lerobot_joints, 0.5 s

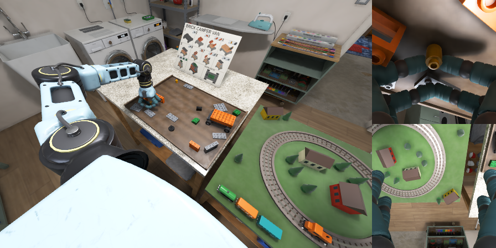R joints 131 6 -120 29 -49 115 111, 545 -165 1301, 0 0 -100, 0 100 0, 112, tips 19 -66 131, 19 66 131, -19 66 131, -19 -66 131. L joints 81 87 -97 83 -82 84 -60, 367 536 892, -16 -12 -98, 58 -81 0, 8, tips 19 12 107, 19 -12 107, -19 -4 108, -19 6 108. Torso joints 715. Base. Head 40 53. Camera 111 50 1407, 46 39 -80, 64 -76 0
{"right_j1.pos": 131.5, "right_j2.pos": 6.1, "right_j3.pos": -119.7, "right_j4.pos": 28.5, "right_j5.pos": -49.5, "right_j6.pos": 115.4, "right_j7.pos": 110.7, "right_grip.pos": 100, "right_thumb_x.pos": 18.6, "right_thumb_y.pos": -65.9, "right_thumb_z.pos": 131.2, "right_index_x.pos": 18.6, "right_index_y.pos": 65.7, "right_index_z.pos": 131.2, "right_middle_x.pos": -18.6, "right_middle_y.pos": 65.7, "right_middle_z.pos": 131.2, "right_ring_x.pos": -18.6, "right_ring_y.pos": -65.7, "right_ring_z.pos": 131.2, "left_j1.pos": 80.9, "left_j2.pos": 87.2, "left_j3.pos": -97.1, "left_j4.pos": 82.8, "left_j5.pos": -82.5, "left_j6.pos": 83.5, "left_j7.pos": -60.3, "left_grip.pos": 7, "left_thumb_x.pos": 18.6, "left_thumb_y.pos": 11.6, "left_thumb_z.pos": 107.0, "left_index_x.pos": 18.6, "left_index_y.pos": -12.2, "left_index_z.pos": 107.3, "left_middle_x.pos": -18.6, "left_middle_y.pos": -3.9, "left_middle_z.pos": 107.7, "left_ring_x.pos": -18.6, "left_ring_y.pos": 5.8, "left_ring_z.pos": 107.6, "t1.pos": 715.4, "forward.pos": 0.0, "left.pos": 0.0, "turn_left.pos": 0.0, "pan.pos": 40.1, "tilt.pos": 52.6}

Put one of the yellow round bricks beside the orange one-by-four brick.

{"right_j1.pos": 131.5, "right_j2.pos": 6.2, "right_j3.pos": -119.7, "right_j4.pos": 28.7, "right_j5.pos": -49.5, "right_j6.pos": 115.4, "right_j7.pos": 110.8, "right_grip.pos": 100, "right_thumb_x.pos": 18.6, "right_thumb_y.pos": -65.8, "right_thumb_z.pos": 131.2, "right_index_x.pos": 18.6, "right_index_y.pos": 65.7, "right_index_z.pos": 131.2, "right_middle_x.pos": -18.6, "right_middle_y.pos": 65.7, "right_middle_z.pos": 131.2, "right_ring_x.pos": -18.6, "right_ring_y.pos": -65.7, "right_ring_z.pos": 131.2, "left_j1.pos": 83.0, "left_j2.pos": 88.0, "left_j3.pos": -94.6, "left_j4.pos": 85.3, "left_j5.pos": -83.5, "left_j6.pos": 88.1, "left_j7.pos": -60.5, "left_grip.pos": 0, "left_thumb_x.pos": 18.6, "left_thumb_y.pos": 6.6, "left_thumb_z.pos": 105.0, "left_index_x.pos": 18.6, "left_index_y.pos": -4.1, "left_index_z.pos": 103.1, "left_middle_x.pos": -18.6, "left_middle_y.pos": 4.1, "left_middle_z.pos": 101.6, "left_ring_x.pos": -18.6, "left_ring_y.pos": -2.3, "left_ring_z.pos": 101.6, "t1.pos": 715.4, "forward.pos": 0.1, "left.pos": 0.0, "turn_left.pos": 0.0, "pan.pos": 40.1, "tilt.pos": 52.6}
